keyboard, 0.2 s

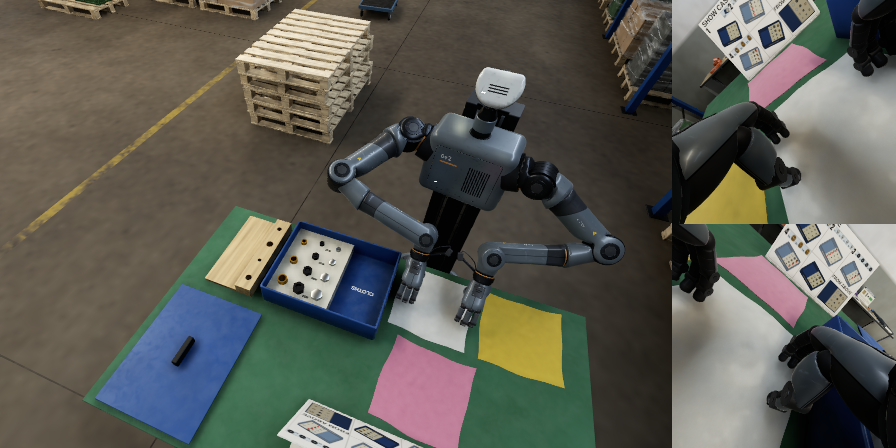R 300 1117 655, -1 100 -2, -40 -2 -91, 50, tips 17 14 124, 27 80 125, 6 80 124, -16 80 121. L 464 1118 583, 0 100 -1, 41 1 91, 50, tips 17 -14 124, 27 -80 125, 6 -80 125, -16 -81 121. Base. Camera 1985, 2 76 65, 100 -3 0

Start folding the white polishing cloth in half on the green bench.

R> f4 L> f4
